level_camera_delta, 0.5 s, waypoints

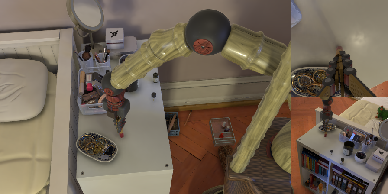R -112 1102 669, 0 100 0, 91 0 -41, 0. Camera 1192, 0 80 60, 100 1 0

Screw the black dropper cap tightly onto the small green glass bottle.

R500488500500499500540
